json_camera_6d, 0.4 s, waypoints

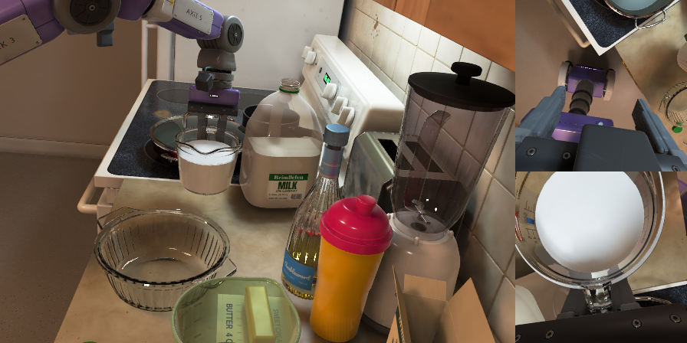R -94 -41 956, -10 98 17, -99 -9 -5, 25. L -315 -259 911, -11 89 44, 74 37 -57, 94. Camera 1423, 11 -89 -44
{"right": {"position": [-0.094, -0.041, 0.956], "rotation": [0.030, 0.171, -0.985, -0.994, -0.094, -0.047], "gripper": 0.025}, "left": {"position": [-0.315, -0.259, 0.911], "rotation": [0.668, -0.262, 0.697, 0.736, 0.370, -0.567], "gripper": 0.094}}

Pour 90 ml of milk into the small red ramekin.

{"right": {"position": [-0.091, -0.083, 0.906], "rotation": [0.218, 0.181, -0.959, -0.975, -0.010, -0.223], "gripper": 0.000}, "left": {"position": [-0.316, -0.259, 0.910], "rotation": [0.668, -0.263, 0.696, 0.736, 0.370, -0.567], "gripper": 0.094}}
